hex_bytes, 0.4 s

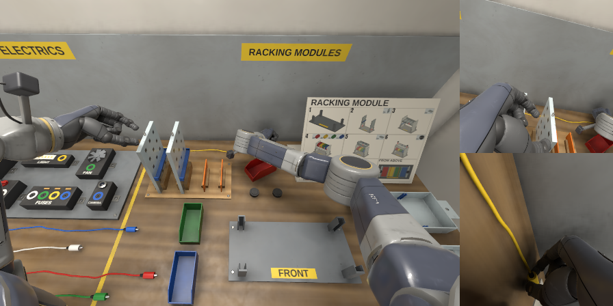R 180 601 548, 68 73 0, 1 -1 100, 1, tips 15 37 124, 15 62 126, 6 44 72, -10 40 65, -21 39 58. L -222 304 326, 71 66 22, 32 -2 -95, 21, tips 15 -21 124, 15 -72 125, 6 -44 74, -10 -40 66, -21 -39 60. Base. Head 0 49. Camera 614, 0 75 66, 100 0 0

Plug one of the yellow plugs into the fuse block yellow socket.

7AB7F37A17E780B811FFF80281C7F08027EA7FB8018037DF8017FF7DC8098077E98017FC803800800800C72800800800800800800800800800800800800800800800800800800800800
